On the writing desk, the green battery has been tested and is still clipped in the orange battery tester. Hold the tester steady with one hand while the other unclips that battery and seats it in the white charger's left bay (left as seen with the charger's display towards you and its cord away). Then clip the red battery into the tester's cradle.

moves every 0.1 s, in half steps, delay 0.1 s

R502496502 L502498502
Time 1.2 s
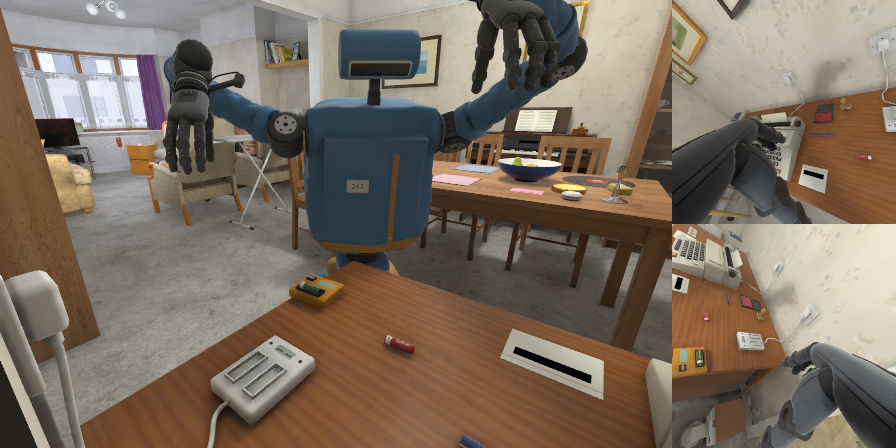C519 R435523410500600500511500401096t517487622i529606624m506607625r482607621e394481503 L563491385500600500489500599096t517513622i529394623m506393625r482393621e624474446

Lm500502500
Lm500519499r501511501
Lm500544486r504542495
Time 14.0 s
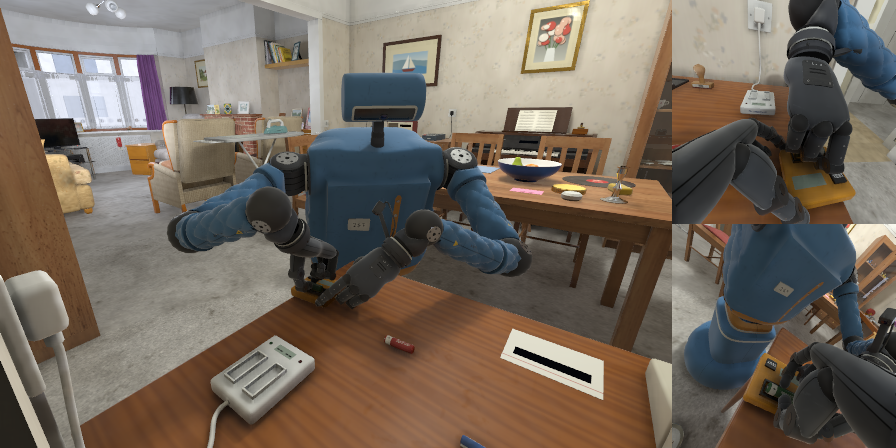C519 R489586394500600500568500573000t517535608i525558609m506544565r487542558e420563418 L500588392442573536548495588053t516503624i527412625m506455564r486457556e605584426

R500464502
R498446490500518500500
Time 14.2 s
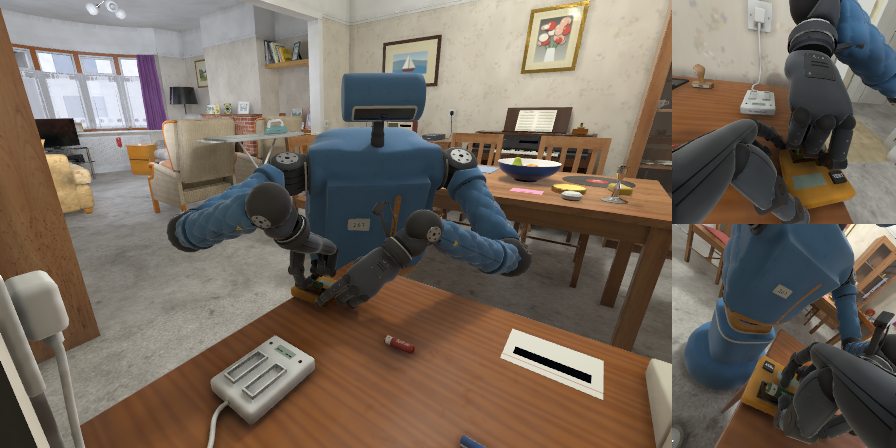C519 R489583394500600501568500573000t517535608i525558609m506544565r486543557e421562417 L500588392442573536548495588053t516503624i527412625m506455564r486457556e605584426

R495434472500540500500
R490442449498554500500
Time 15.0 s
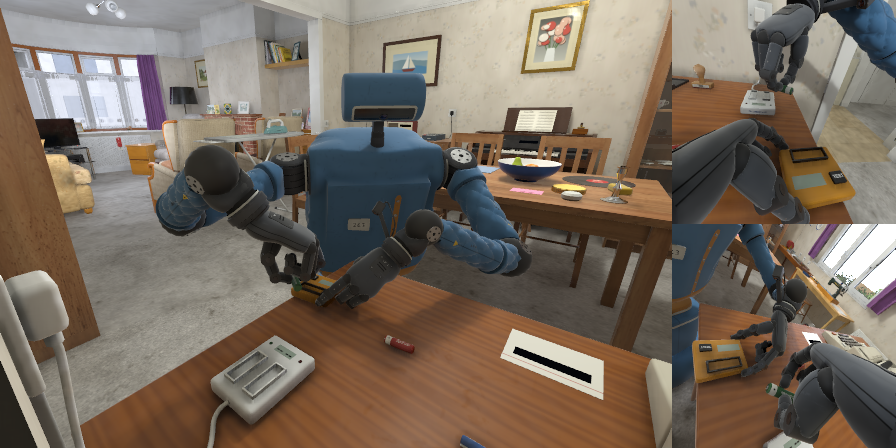C519 R483569366500600501600500502000t517535608i525558609m506544565r486543557e418552417 L500588392442573536548495588053t516503624i527412625m506455564r486457556e605584426

R484498415498562502500
R484500415498562500500
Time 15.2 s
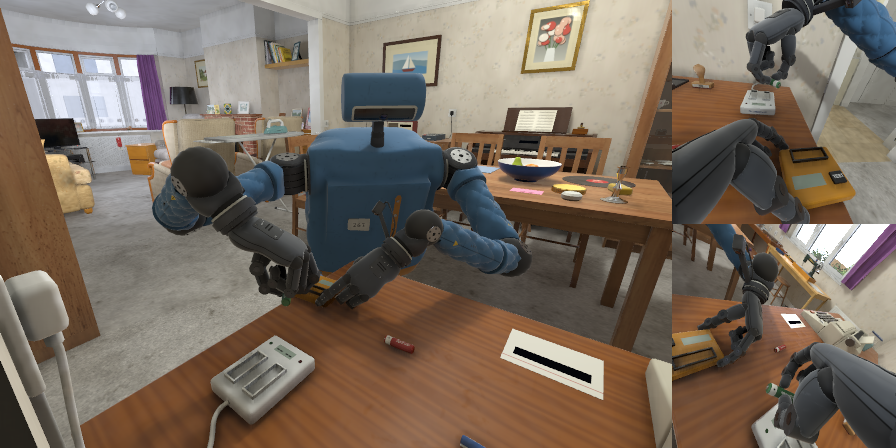C519 R481569357500600501598500478000t517535608i525558609m506544565r486543557e418552417 L500588392442573536548495588053t516503624i527412625m506455564r486457556e605584426

R484506415498562500500
R486516421498560502500t502504498i500496499
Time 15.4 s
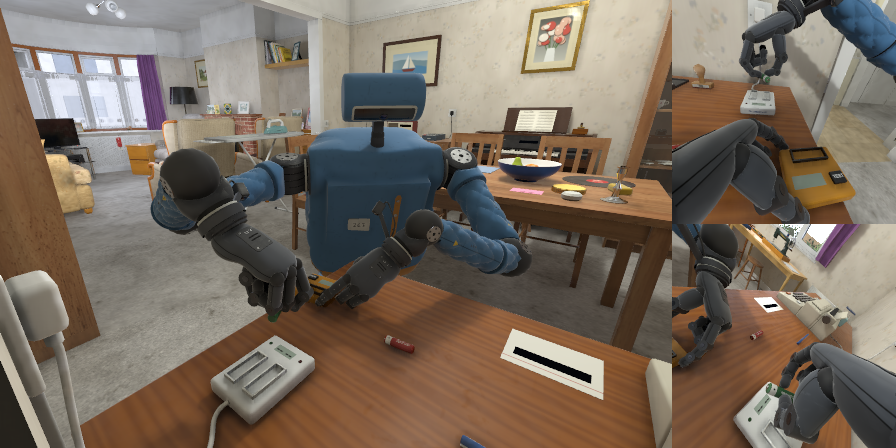C519 R478569347500600501590500456000t517535608i525558609m506544565r486543557e420551416 L500588392442573536548495588053t516503624i527412625m506455564r486457556e605584426

R487528431498558502500
R494534456498542502500e508506496
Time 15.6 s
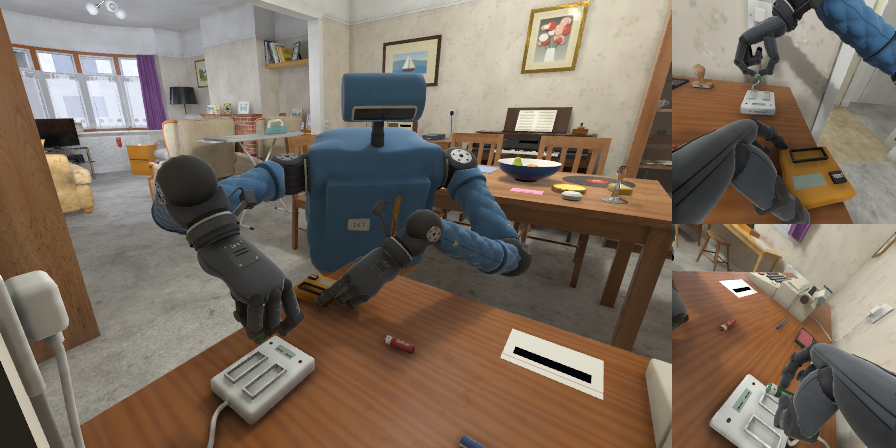C519 R477571340500600501581501441000t517535608i525558609m506544565r486543557e422550414 L500588392442573536548495588053t516503624i527412625m506455564r486457556e605584426

R499534484498522502500
R500522498
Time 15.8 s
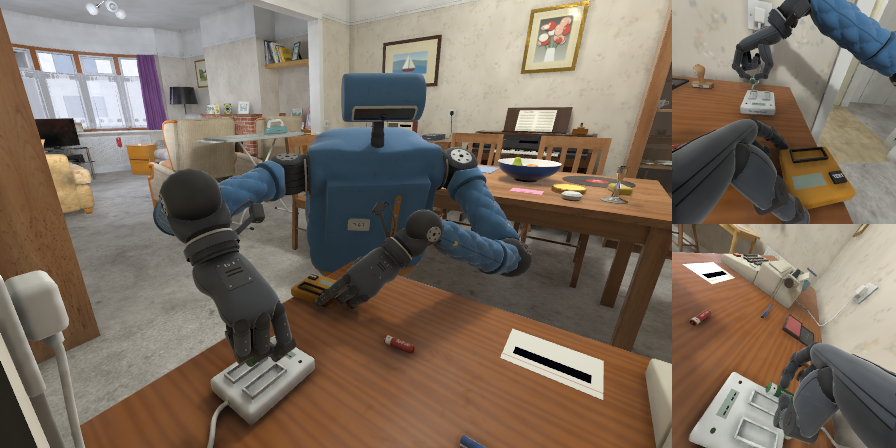C519 R476575334500600501568501426000t517535608i525558610m506544565r486543557e422551414 L500588392442573536548495588053t516503624i527412625m506455564r486457556e605584426

R502512502498502500500
R502502502
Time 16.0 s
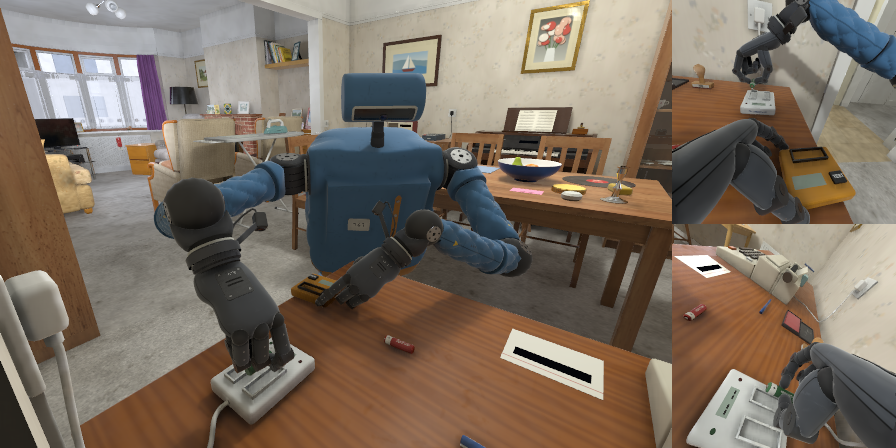C519 R475578334500600501566501425000t517535608i525558610m506544565r486543557e422552414 L500588392442573536548495588053t516503624i527412625m506455564r486457556e605584426

hold
hold
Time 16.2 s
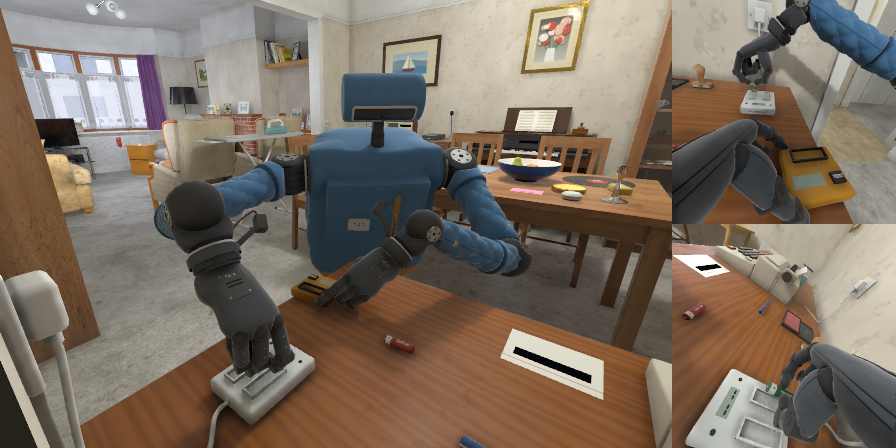C519 R476578334500600500566500425000t517535608i525558610m506544565r486543557e422552414 L500588392442573536548495588053t516503624i527412625m506455564r486457556e605584426

R502504504500502502500
R502512504
R502520504498504500500
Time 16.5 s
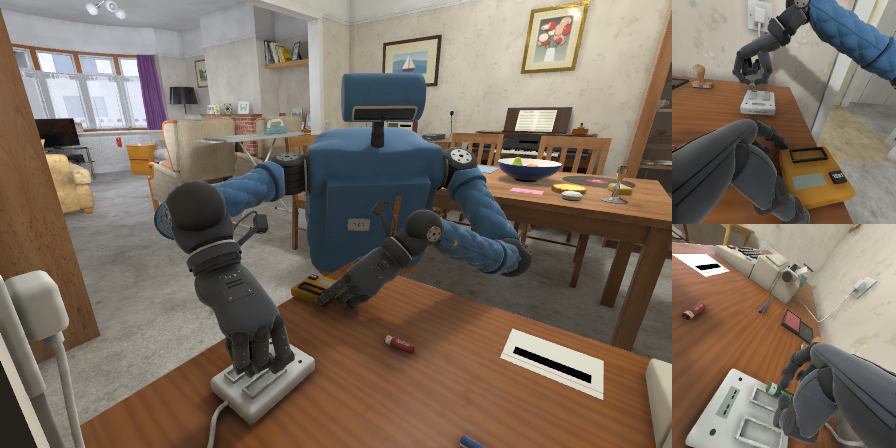C519 R476579334500600500566500425000t517535608i525558610m506544565r486543557e421552415 L500588392442573536548495588053t516503624i527412625m506455564r486457556e605584426

R502524504498504500500
R500522504500502500500
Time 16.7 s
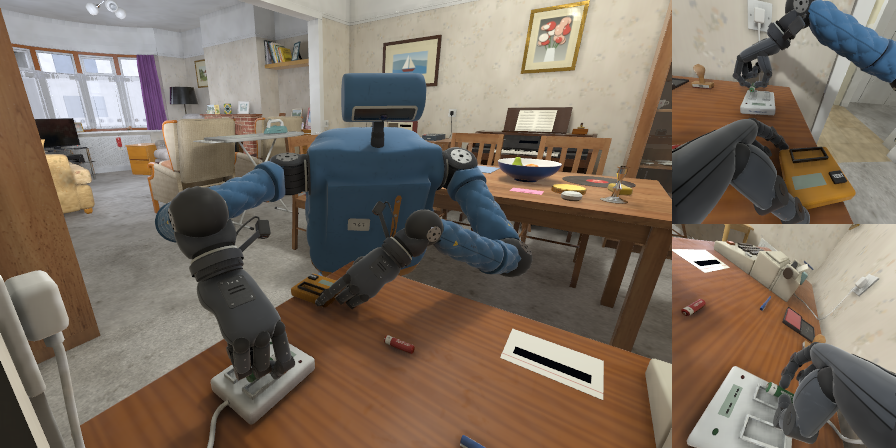C519 R476582334500600500565500424000t517535608i525558610m506544565r486543557e421554415 L500588392442573536548495588053t516503624i527412625m506455564r486457556e605584426

R500514504
R502506502
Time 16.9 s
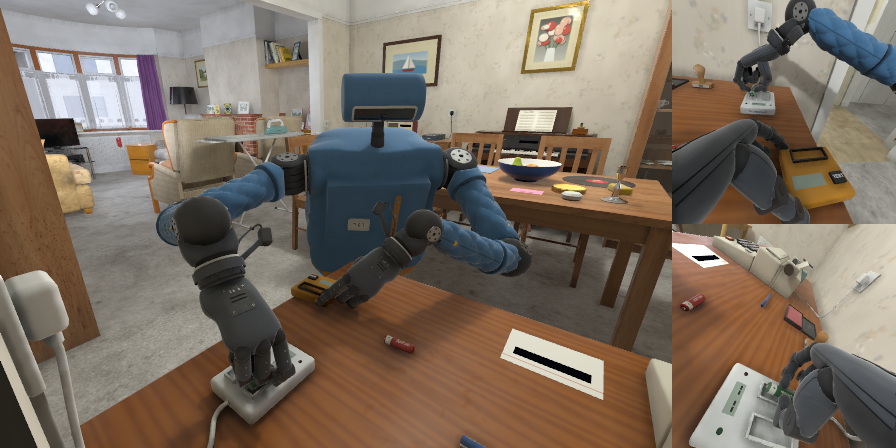C519 R476585334500600500564500423000t517535608i525558610m506544565r486543557e420555416 L500588392442573536548495588053t516503624i527412625m506455564r486457556e605584426

R502500502
R502500502 Lt503487502i499516499
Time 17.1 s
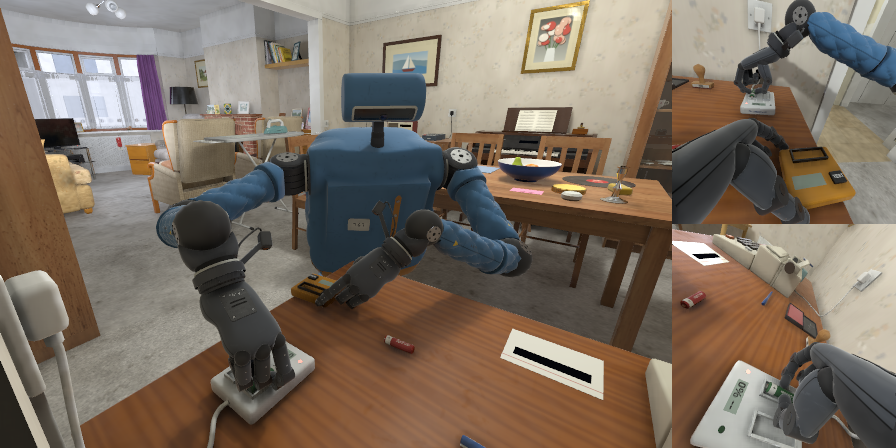C519 R476586334500600500564500423000t517535608i525558610m506544565r486543557e420556416 L500588392442573536548495588053t516503624i527412625m506455564r486457556e605584426

hold
hold
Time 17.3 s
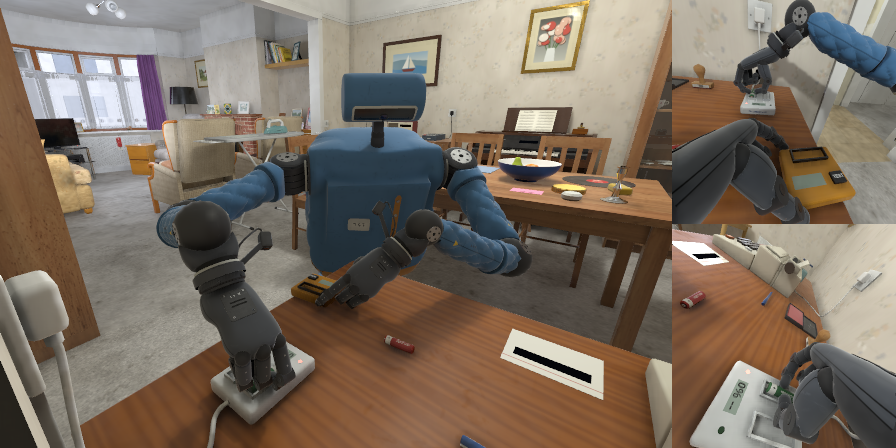C519 R476586334500600500564500423000t517535608i525558609m506544565r486543557e420556416 L500588392442573536548495588053t516503624i527412625m506455564r486457556e605584426

Rt501502499i500498499
Rt500501500i500500501
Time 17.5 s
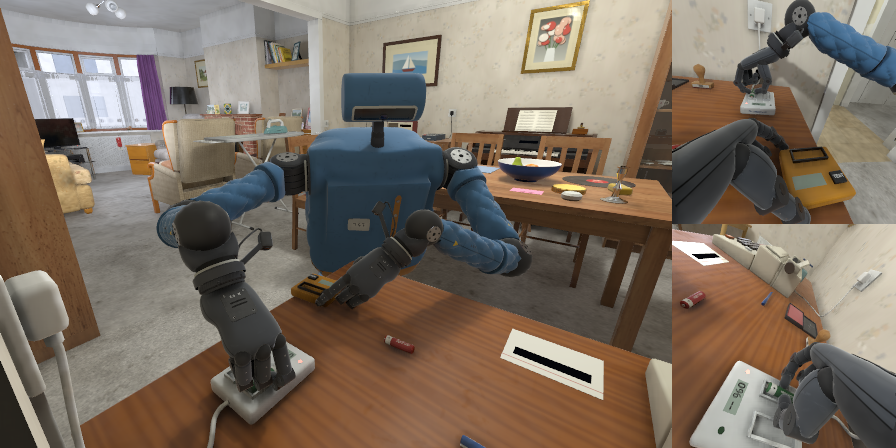C519 R476586334500600500564500423000t517535608i525558609m506544565r486543557e420556416 L500588392442573536548495588053t517504624i527412625m506455564r486457556e605584426

Rt500499500i500501500
Rt500498500i500502500
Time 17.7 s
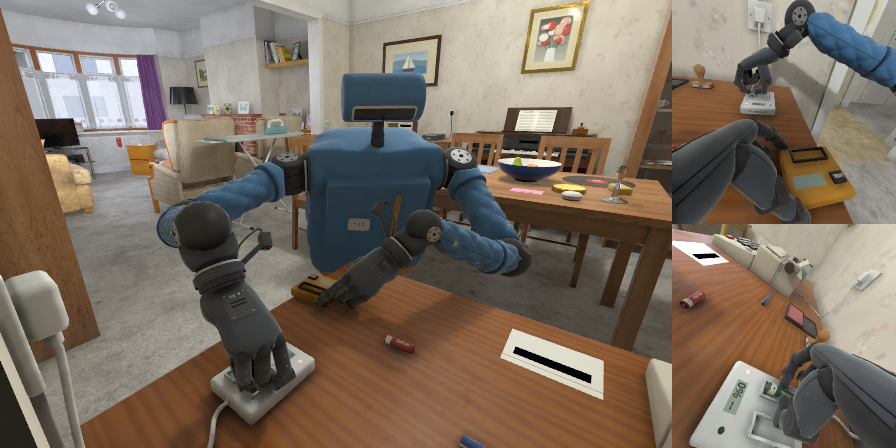C519 R476586334500600500564500423000t517534608i525558609m506544565r486543557e420556416 L500588392442573536548495588053t517504624i527412625m506455564r486457556e605584426

Rt500497500i500503500
Rt500496500i500504500
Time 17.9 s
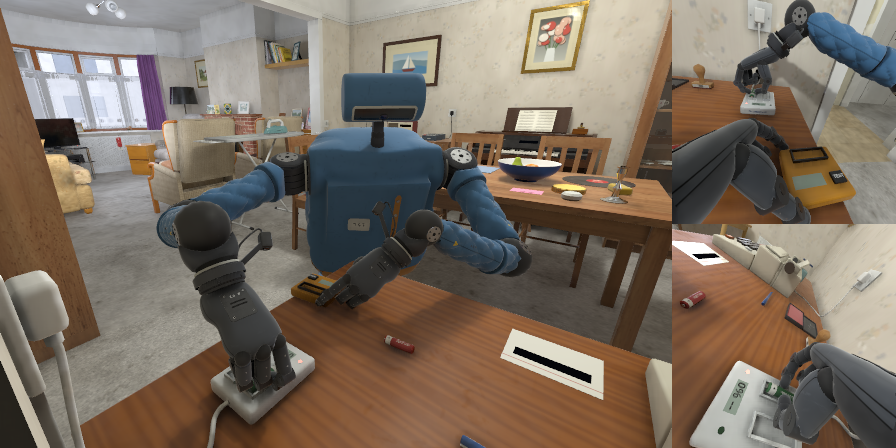C519 R476586334500600500564500423001t517534607i525558609m506544565r486543557e420556416 L500588392441573536548495588054t517504624i527412625m506455564r486457556e605584426

Ri500504501
Rt500496501i500504501
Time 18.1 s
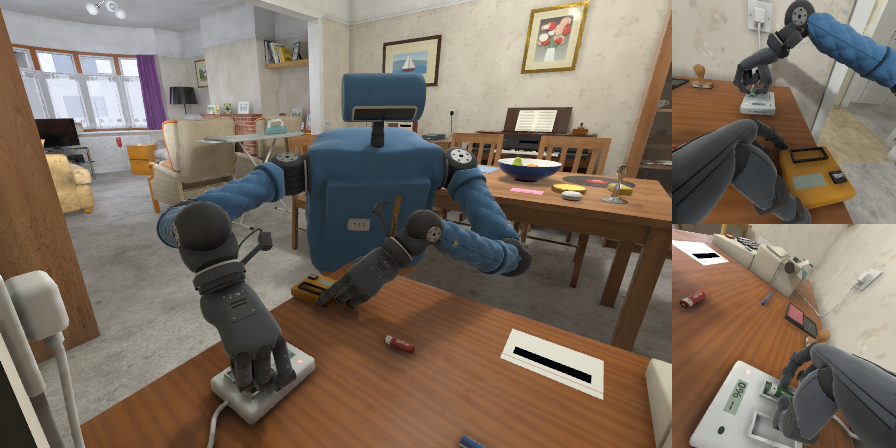C519 R476586334500600500564500423003t517533607i525560609m506544565r486543557e420556416 L500588392441573536548495588053t517504624i527412625m506455564r486457556e605584426

R500496502
R500492502i500503501
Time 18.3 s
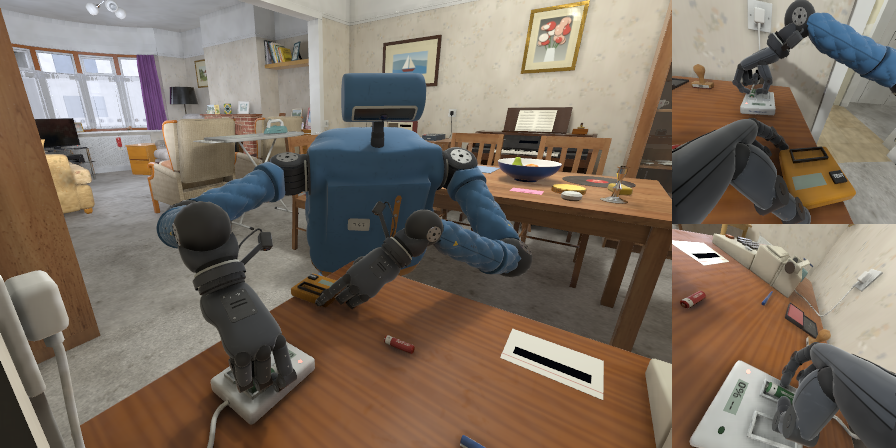C519 R476586334500600500564500423006t517531607i525562609m506544565r486543557e420556416 L500588392442573536548495588053t517504624i527412625m506455564r486457556e605584426

R502480502i500501500
R504462504t499500500i500499500m500500501r500500501 Lt501486502i499515499
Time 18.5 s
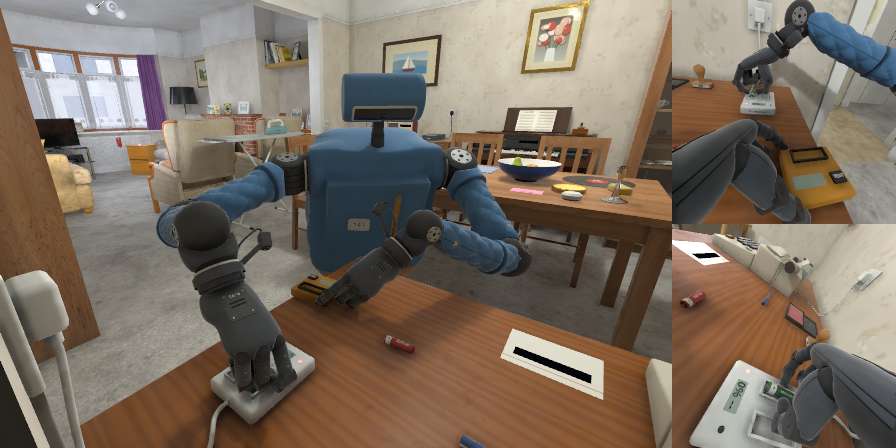C519 R475586334500600500564500423008t518529608i525564610m506544565r486543557e420556416 L500588392441573536548495588054t517504624i527412625m506455564r486457556e605584426

R512446507500486500500t500501500m500499505r500499504
R527436513500462500500m500499507r500499505
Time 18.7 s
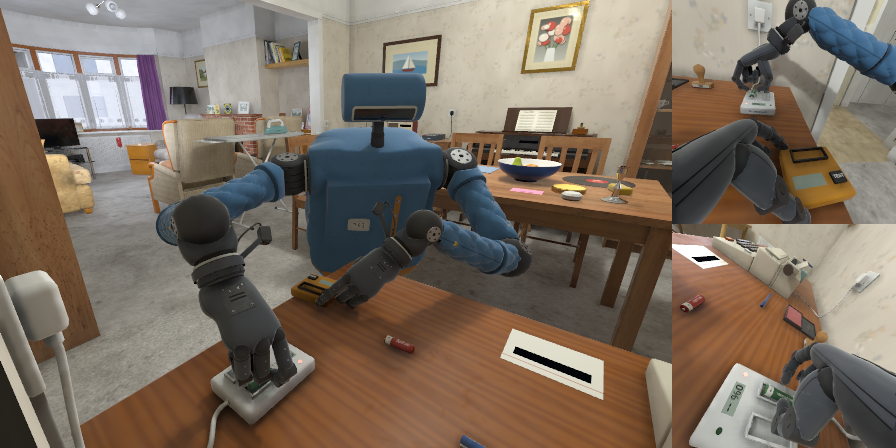C519 R476582334500600500564500423009t517529608i525564610m506544565r486543558e421554415 L500588392442573536548495588054t517504624i527412625m506455564r486457556e605584426

R547440522500444500500t500501500m500500507r500499505
R561456529500440500500i500499499m500501505r500499505
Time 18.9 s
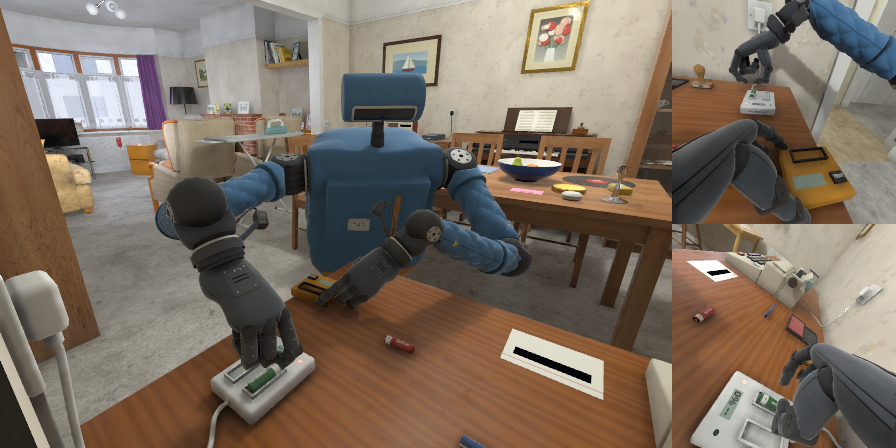C519 R477577335500600500570500429008t517529608i525563610m506543568r487542560e423552413 L500588392442573536548495588053t517504624i527412625m506455564r486457556e605584426

R571476533500440500500r500499504
R574486535500438500500m500500502r500499503
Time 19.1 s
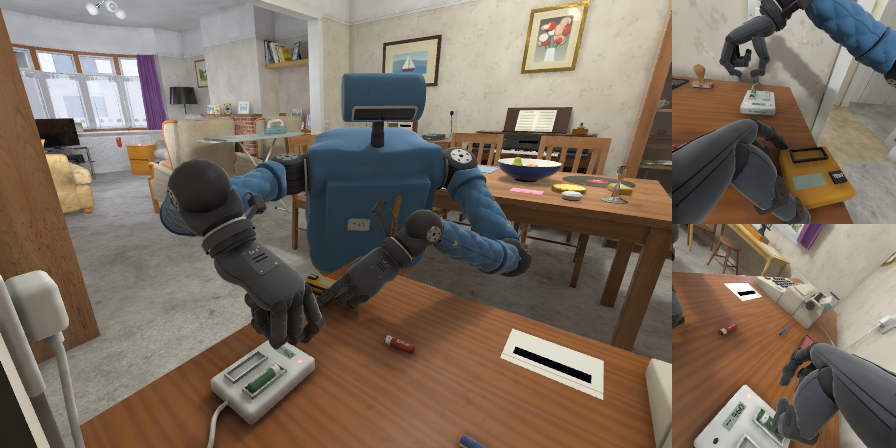C519 R485571338500600500588500452007t517530608i525563610m506544573r487541564e428550410 L500588392442573536548495588053t517504624i527412625m506455564r486457556e605584426

R576494536500438500500e567488471
R576496536500440500500
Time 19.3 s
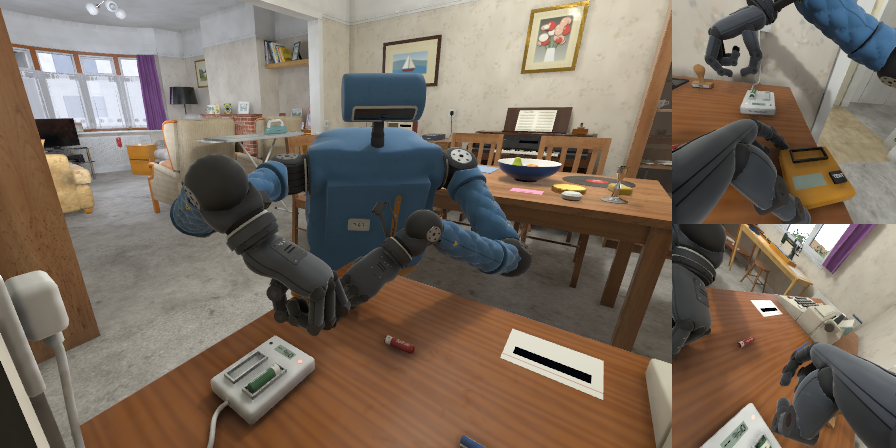C519 R491570341500600500595500468007t517530608i525562609m506544574r487541566e435549407 L500588392442573536548495588053t517504624i527412625m506455564r486457556e605584426

R574496535500440502500
R574500537500440502500
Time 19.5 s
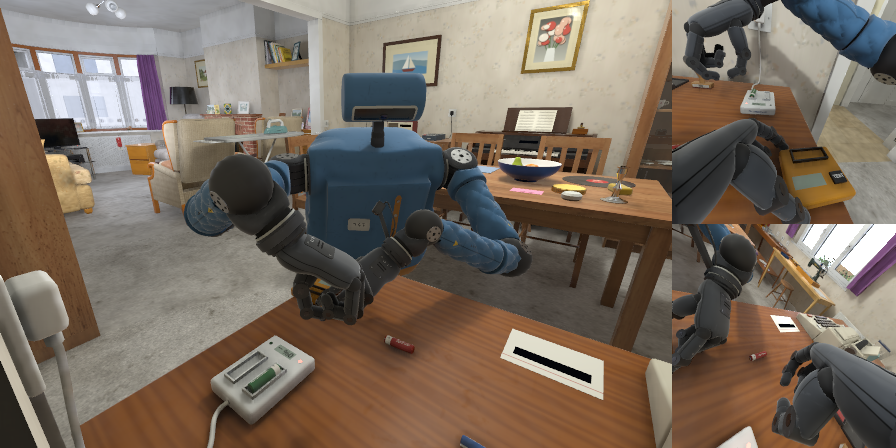C519 R501569345500600500600500497006t517530608i525562609m506544575r487540566e442547404 L500588392442573536548495588053t517504624i527412625m506455564r486457556e605584426

R576502538500440500500
R574508535502440500500
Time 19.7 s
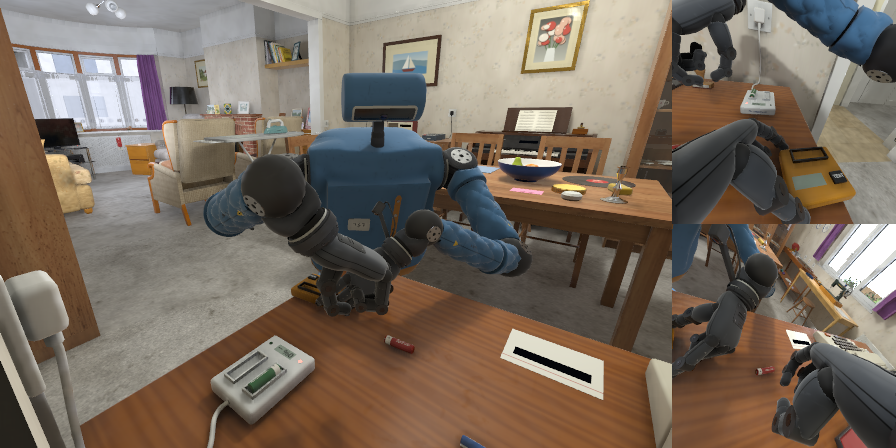C519 R510569349499600500598501521006t517530608i525562609m506544575r487540566e450546402 L500588392442573536548495588053t517504624i527412625m506455564r486457556e605584426

R569520533502440500500
R557536529500442500500
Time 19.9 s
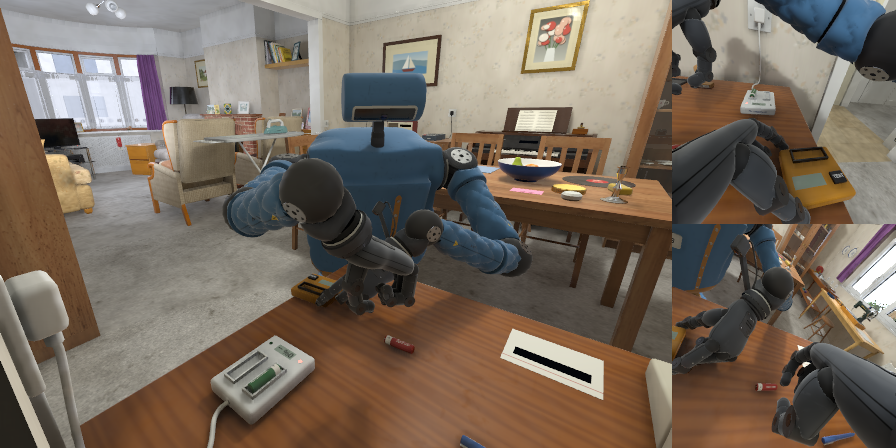C519 R518571353500600500590500543006t517530608i525562609m506544575r487540566e461545400 L500588392442573536548495588053t517504624i527412625m506455564r486457556e605584426

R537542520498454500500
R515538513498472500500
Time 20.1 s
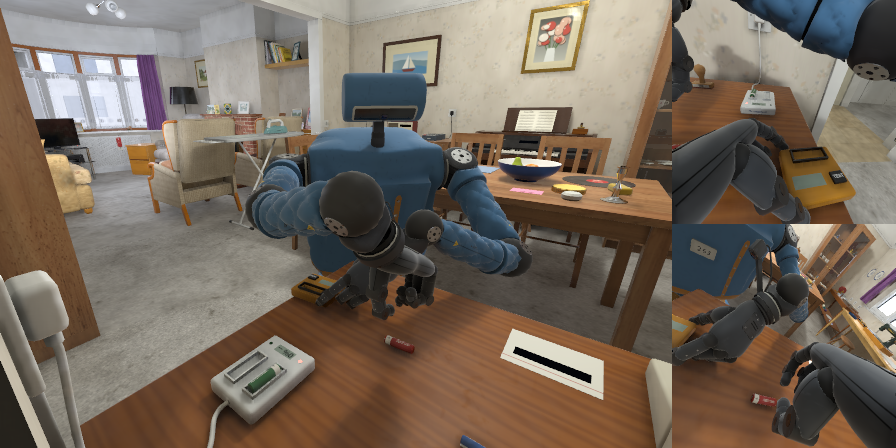C519 R525575355500600501578500562006t517530608i525562609m506544575r487540566e471544400 L500588392442573536548495588053t517504624i527412625m506455564r486457556e605584426

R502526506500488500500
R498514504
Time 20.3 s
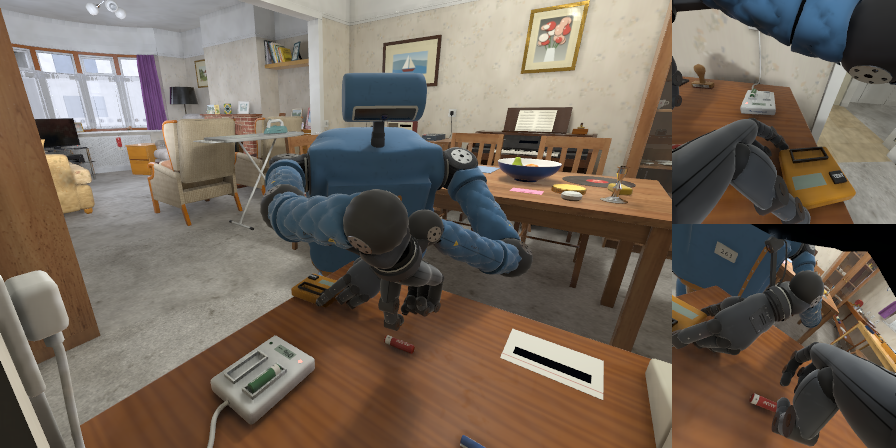C519 R527579356500600500570500571006t517530608i525562609m506544575r487540566e476544400 L500588392442573536548495588053t517504624i527412625m506455564r486457556e605584426

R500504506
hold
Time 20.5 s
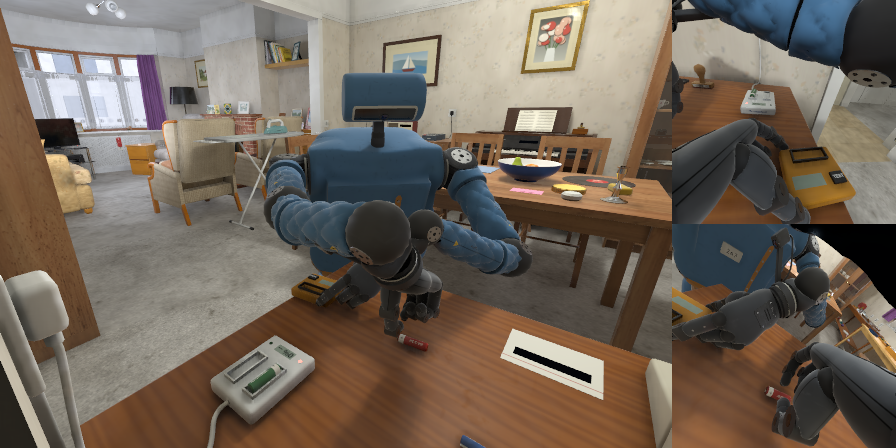C519 R527581356500600501569500572006t517530608i525562609m506544575r487540566e477545400 L500588392442573536548495588053t517504624i527412625m506455564r486457556e605584426

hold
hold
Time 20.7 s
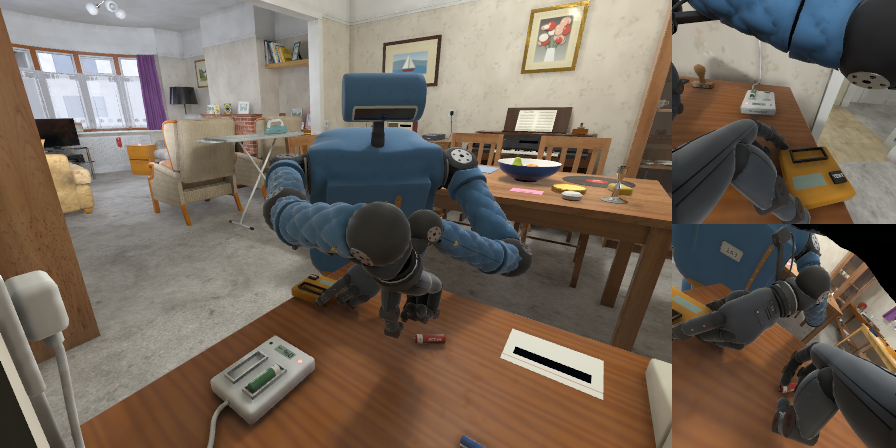C519 R527582356500600501569500572006t517530608i525562609m506544575r487540566e477545400 L500588392442573536548495588053t517504624i527412625m506455564r486457556e605584426

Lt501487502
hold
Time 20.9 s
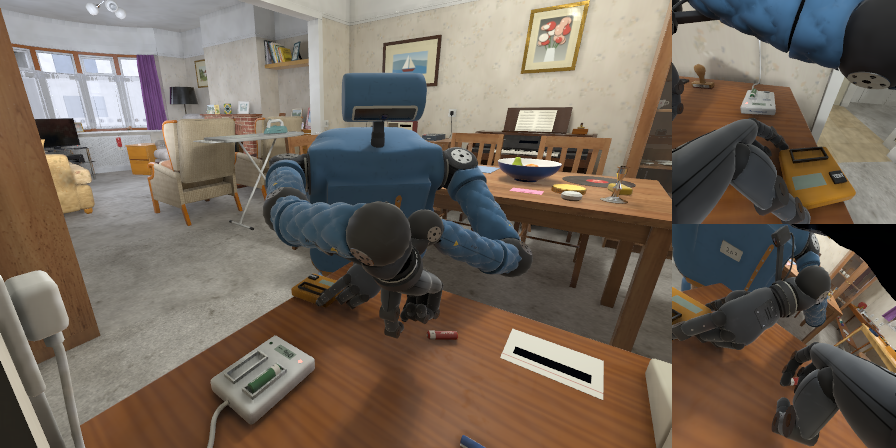C519 R527582356500600500569500572006t517530608i525562609m506544575r487540566e477545400 L500588392441573536548495588053t517504624i527412625m506455564r486457556e605584426

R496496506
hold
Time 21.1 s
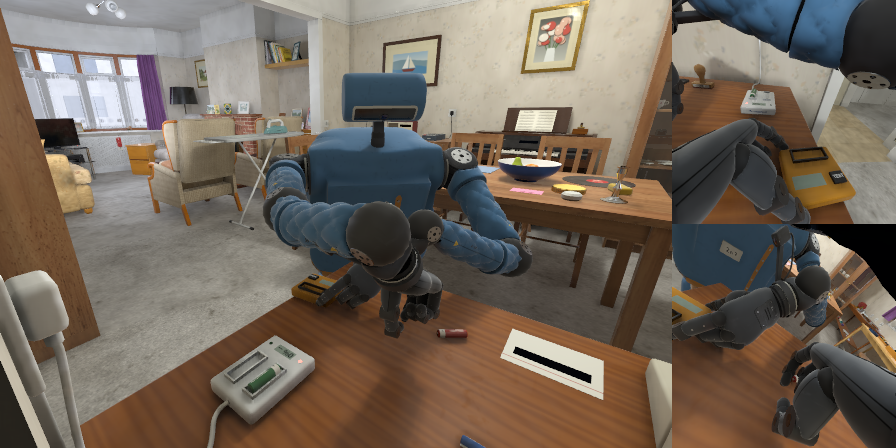C519 R527582356500600500569500572006t517530608i525562609m506544575r487540566e477545400 L500588392441573536548495588054t517504624i527412625m506455564r486457556e605584426

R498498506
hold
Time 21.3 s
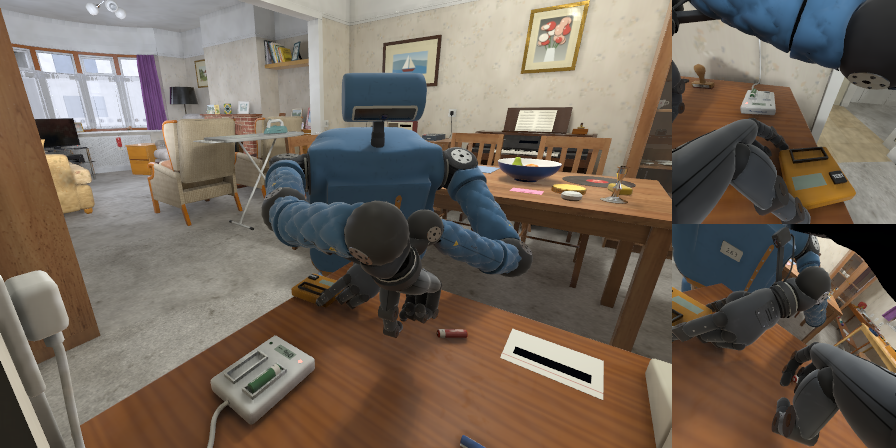C519 R527581356500600500569500572006t517530608i525562609m506544575r487540566e476546400 L500588392442573536548495588054t516504624i527413625m506455564r486457556e605584426

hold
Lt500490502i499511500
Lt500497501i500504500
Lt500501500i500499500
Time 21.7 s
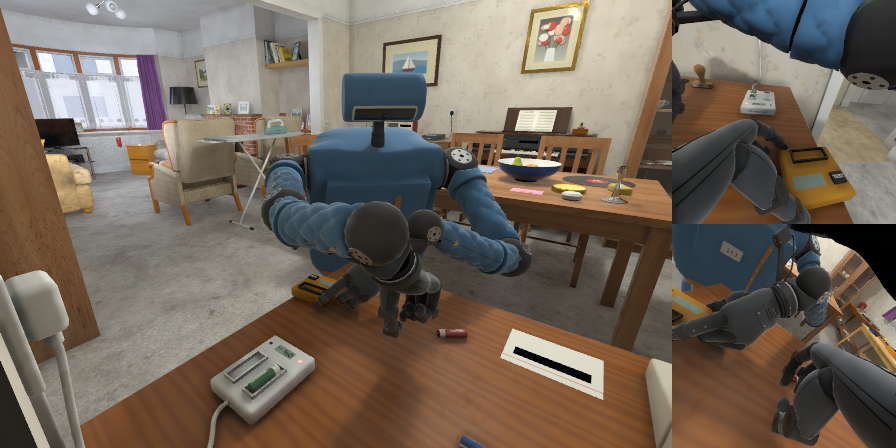C519 R527582356500600500569500572006t517530608i525562609m506544575r487540566e476546400 L500588392442573536548495588054t516504624i527413625m506455564r486457556e605584426

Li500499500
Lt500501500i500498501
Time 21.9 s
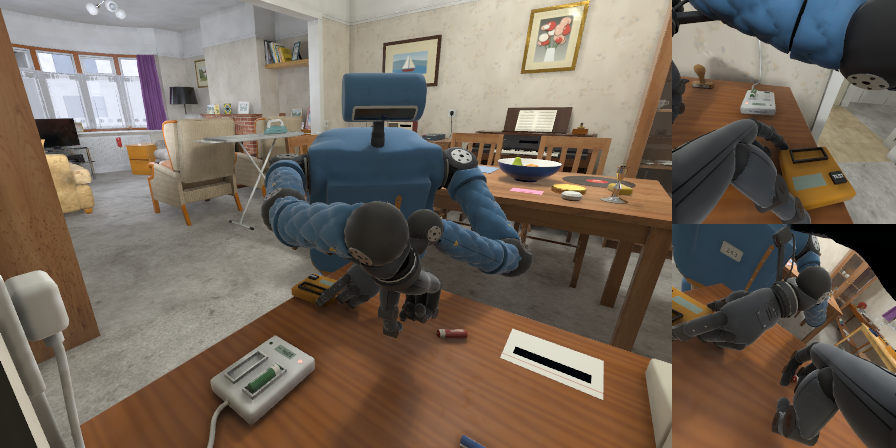C519 R527582356500600500569500572006t517530608i525562609m506544575r487540566e476546400 L500588392442573536548495588057t516506624i527411625m506455564r486457556e605584426

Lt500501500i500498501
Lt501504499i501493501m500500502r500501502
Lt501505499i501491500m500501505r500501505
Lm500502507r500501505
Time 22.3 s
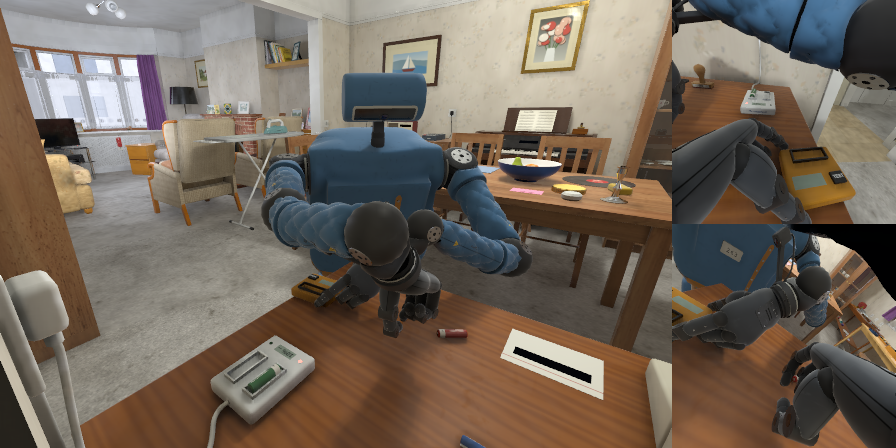C519 R527582356500600500569500572006t517530608i525562609m506544575r487540566e476546400 L500588392442573536548495588060t516508623i528407626m506455564r486458557e605584426

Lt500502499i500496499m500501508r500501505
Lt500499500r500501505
